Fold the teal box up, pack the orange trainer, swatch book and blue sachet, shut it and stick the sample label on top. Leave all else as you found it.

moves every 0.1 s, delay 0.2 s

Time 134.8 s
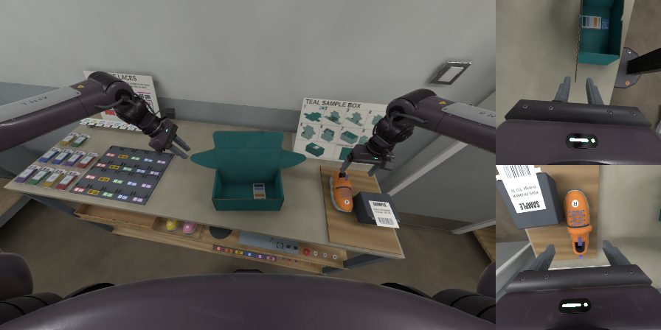C553 R607636345501600500401501514094e622543276 L444621355549587501501500400030e389544283 E500552

R499543499501499501500
R499541498
R499533498e492512511
R499526499e491508512
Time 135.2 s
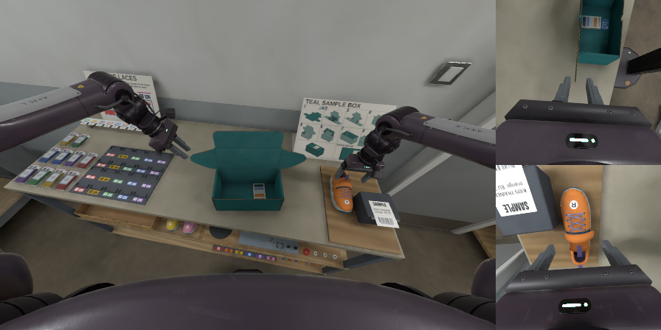C553 R607652345500600500401500513094e620550279 L444621356549587501501500400030e389544283 E500552

R499521499
R499515498500500500500
R500509498
R500503499
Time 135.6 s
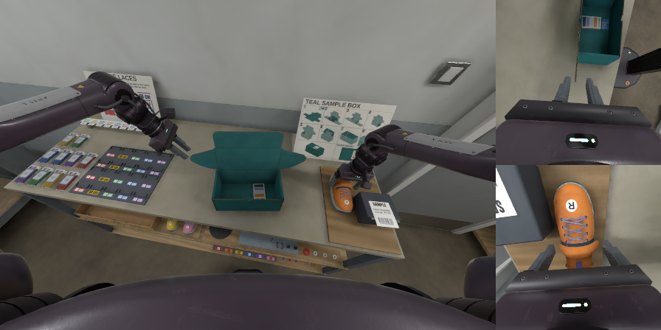C553 R607664345500600500401500513094e618554283 L444621355549587501501500400030e389544283 E500552

hold
R499499499
R499499499500500500497
hold
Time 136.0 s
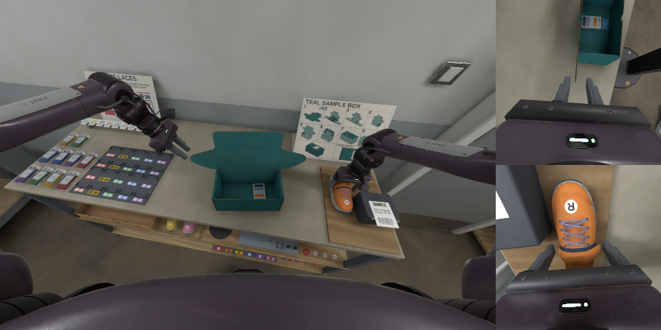C553 R607666345500600500401500513094e617554283 L444621355549587501501500400030e389544283 E500552

hold
hold
R500499499500500500497
hold
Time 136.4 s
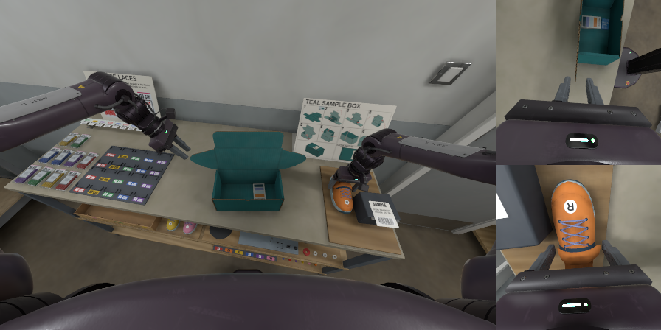C553 R606666345500600500401500513091e617554283 L444621355549587501501500400030e389544283 E500552

R500499498500500500497
hold
R500499499501500500497
hold
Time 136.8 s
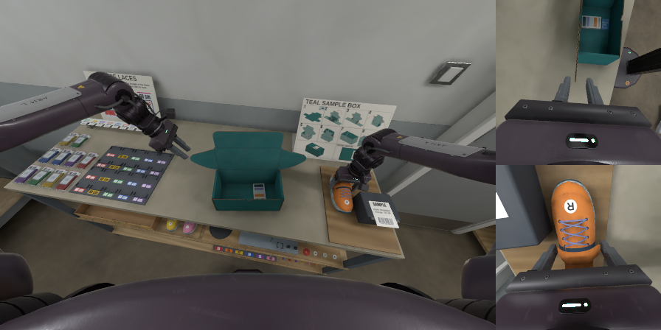C553 R606666345499600500401500513085e617554283 L444621355549587500501500400030e389544283 E500552

R499499499500500500497
R499499499
R500499499500500500497
hold
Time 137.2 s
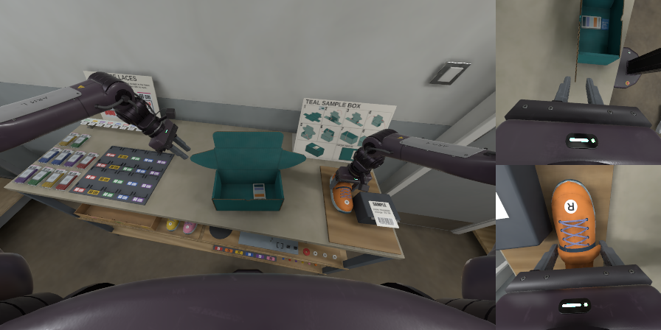C553 R606666345499600500401499513079e617554283 L444621355549587501501500400030e389544283 E500552

R500499498500500500497
hold
R500499498500500499497
hold
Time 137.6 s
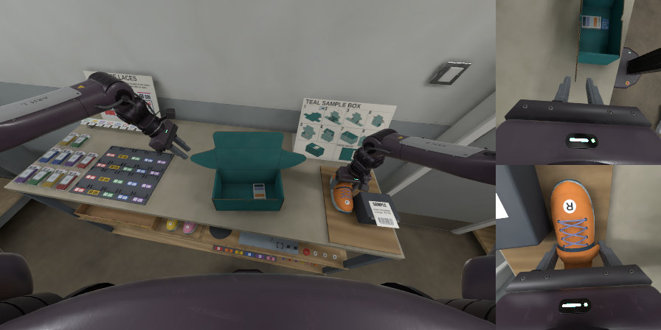C553 R606666345499600500401499513075e618554283 L444621355549587500501500400030e389544283 E500552

R500499499500500500500
hold
hold
hold
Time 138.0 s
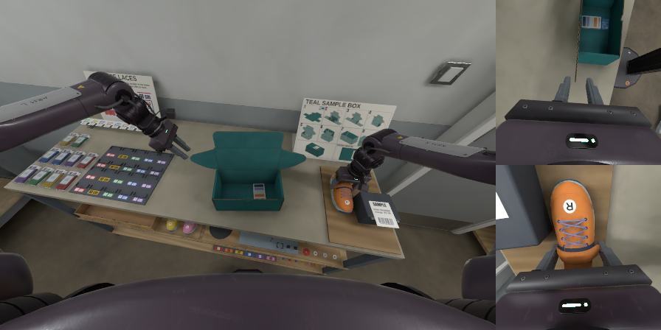C553 R606666345500600500401500513075e618554283 L444621355549587501501500400030e389544283 E500552

hold
hold
hold
R500499500
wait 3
R500495499
R500488499
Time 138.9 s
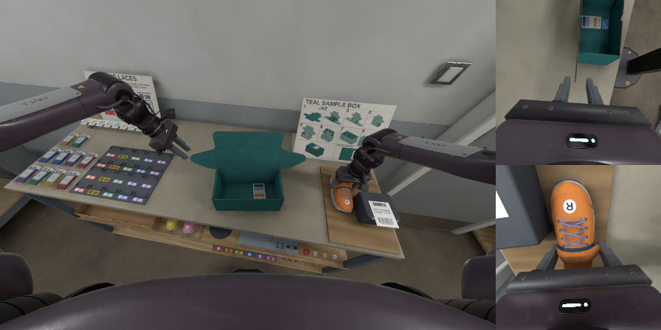C553 R607666345500600500401500513075e617554283 L444621356549587501501500400030e389544283 E500552

R499476498
R499464498
R500454498
R497450499500499500500e502481495
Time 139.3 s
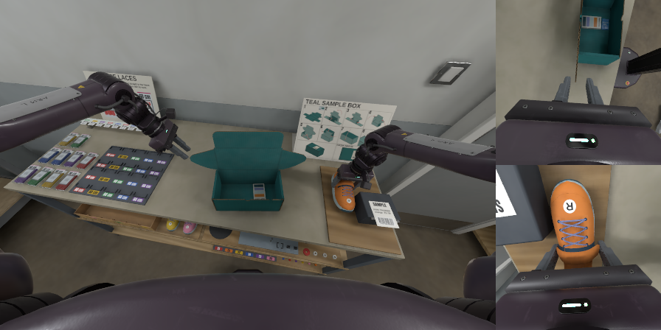C553 R606658345500600500401500513075e620550280 L444621355549587500501500400030e389544282 E500552

R487456501500495500500e498482500
R476466503499490500500e492486509
R462480502499483499500e489490514
R451491496500478499500e488493515
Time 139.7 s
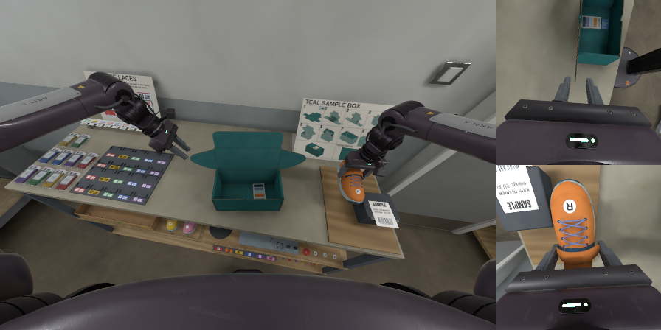C553 R603639346500600501400500508075e620543278 L444621356549587501501500400030e389544283 E500552

R449497481500477499500e493495508
R452498468500479500500
R454499462500480500500
R453499464500479500500
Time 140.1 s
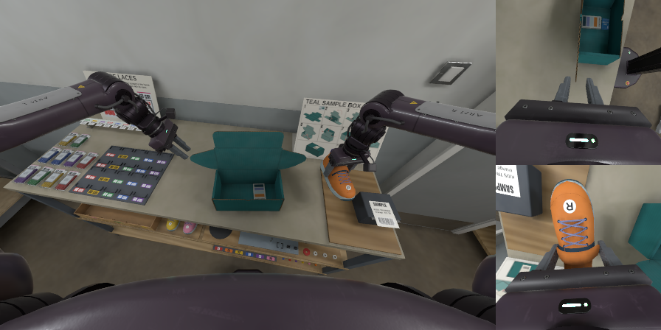C553 R582635340501600500403501475075e619540280 L444621355549587500501500400030e389544282 E500552

R447499475500477500500e483494520
R442499487500475500500e471492531
R438499496500474500500e461494537
R437500502500474500500e456495537
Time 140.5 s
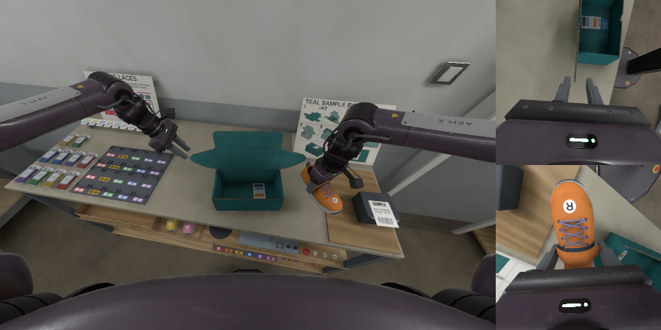C553 R560635328501600502417502444075e611538288 L444621356549587501501500400030e389544283 E500552

R438499505500473500500e450496535
R439498508501473500500e448497530
R439498509501473500500e443499526
R440498511501473500500e441500521
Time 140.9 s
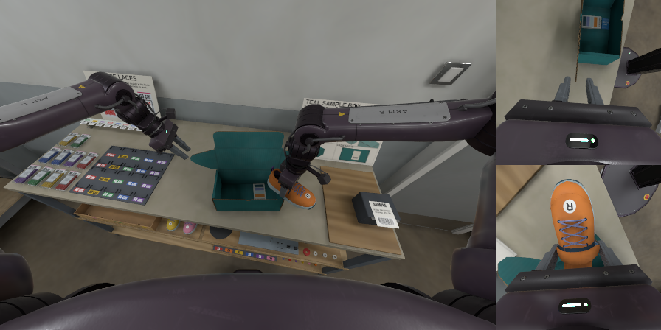C553 R532636329501600502447502415075e591537302 L444621355549587500501500400030e390545282 E500552

R443498515501474500500e443499515
R448499516501476501500e448499509
R461499513501482501500
R476498509501488500500
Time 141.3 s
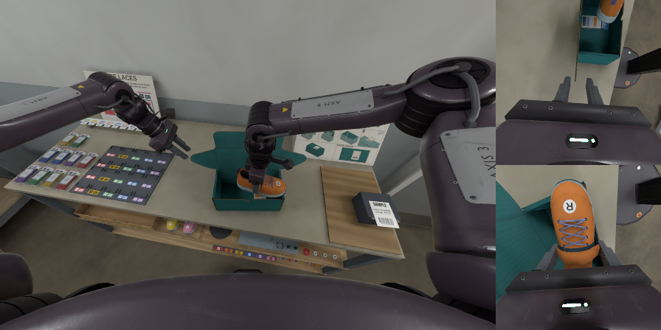C553 R505635335501600503486503401075e566536309 L444621355549587501501500400030e390544282 E500552

R491498504
R500499500
hold
hold
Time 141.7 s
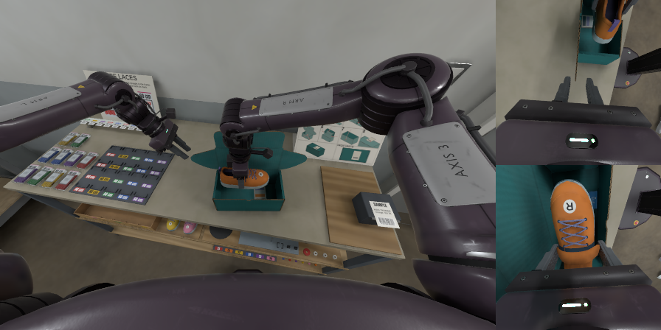C553 R496635338500600504501504400075e560536309 L444621355549587500501500400030e390544282 E500552

hold
hold
hold
R502499499
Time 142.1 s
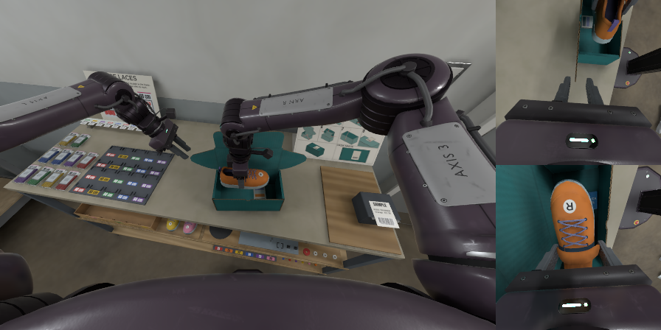C553 R496635338500600504501504400075e559536309 L444621355549587501501500400030e390544282 E500552

hold
hold
hold
R501509498500499500500
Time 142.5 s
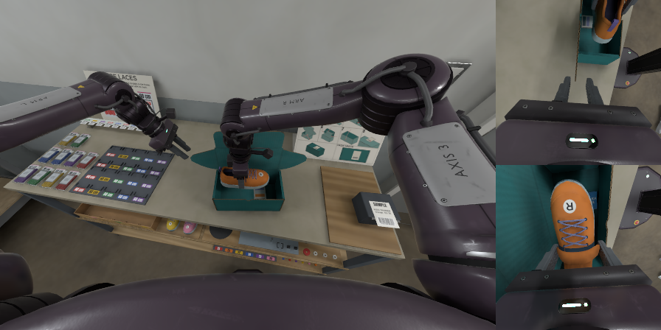C553 R496635339500600504501504400075e559536309 L444621355549587501501500400030e390544282 E500552

R502520498
R502532498
R501541498
R502543498500499500500
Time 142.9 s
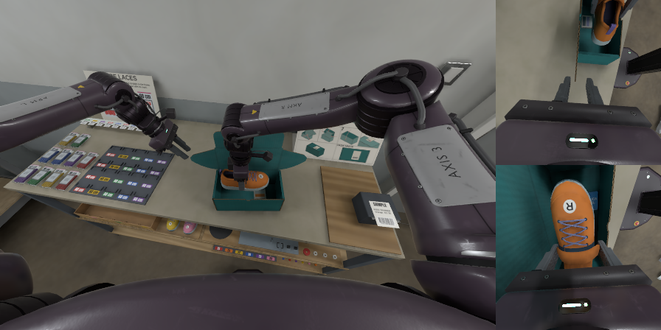C553 R496642339500600504501504400075e558541310 L444621355549587501501500400030e390544283 E500552

R501538498e488523501
R501530498
R501521498
R501513498
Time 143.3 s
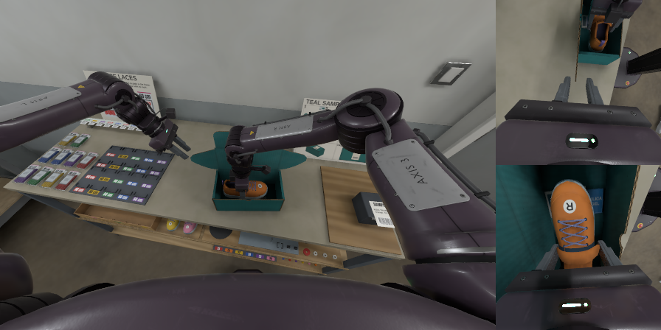C553 R496661338500600503502503400075e554552311 L444621355549587500501500400030e390544282 E500552

R501508499500500500508
R502504499
hold
hold
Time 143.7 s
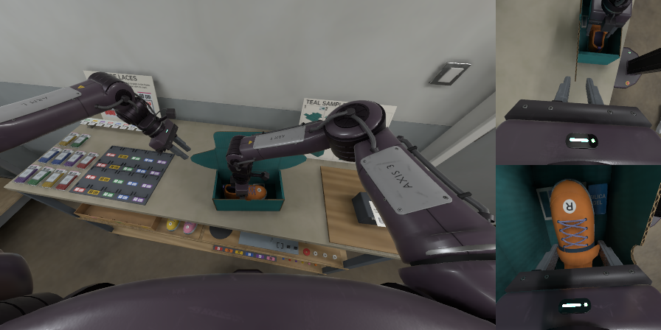C553 R496666338500600503502503400075e553555311 L444621355549587501501500400030e390544283 E500552

hold
R501499499
hold
hold
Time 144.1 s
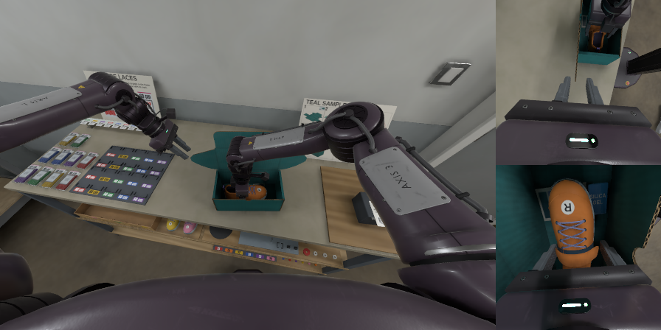C553 R496667338500600503502503400083e553555311 L444621355549587500501500400030e390544282 E500552

R501488499
R501476499
R501462499
R503451498500500501460e510469498
R512450498499500501460
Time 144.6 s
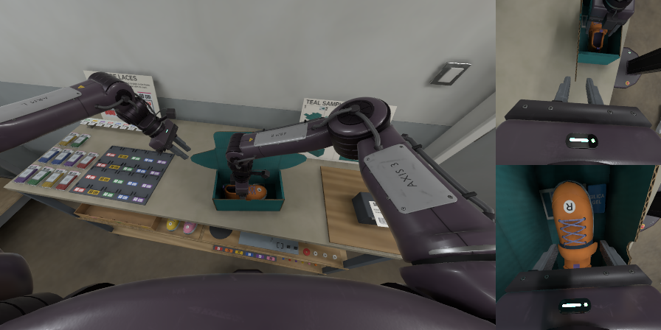C553 R497660338500600503502503400083e556549311 L444621355549587500501500400030e390544282 E500552

R523455496499500501460
R538464494499500503500
R551472493498500504500
R557475493497500504460e554484482
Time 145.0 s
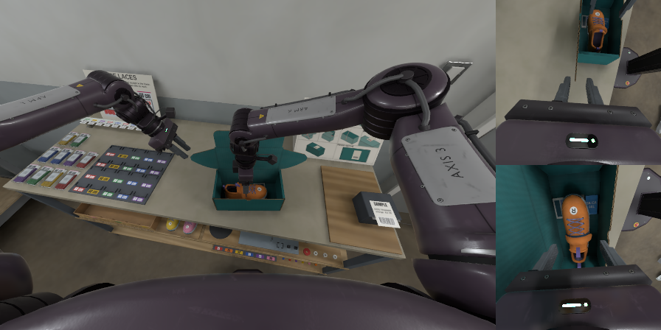C553 R504638337498600503502503400080e571535308 L444620355549587501501500400030e390544283 E500552

R557475494498500504472
R555476498499500505500
R553476504498500506500
R550477513498500507500
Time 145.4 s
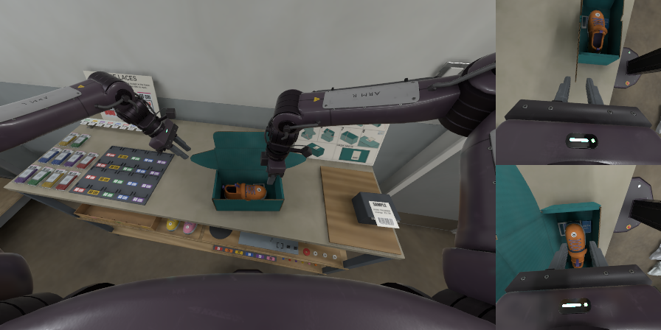C553 R527627335491600501502501400043e596530297 L444621355549587500501500400030e389544282 E500552

R544480521499500508500e524498479
R531488533498500506500e502497497 L502502500499500501500
R515495541497500505500 L503505500498500501500
R503501538497500503500 L503506501497499500500
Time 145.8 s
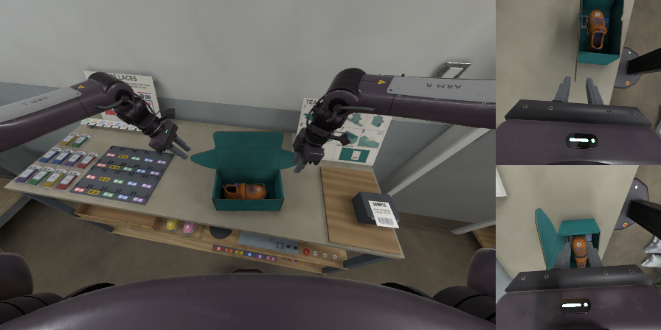C553 R548618344480598499502499400030e607529289 L444621356549587500501500400030e390544284 E500552

R498502528 L502506500497499499500
R497501513500500500500
R499499501 L501499497
hold
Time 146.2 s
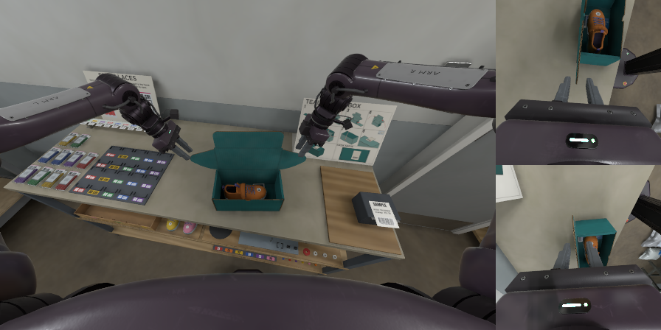C553 R550618358476597495503495400030e599530295 L445624356549587497502496400030e392545284 E500552

L501498498500500501500
hold
hold
hold
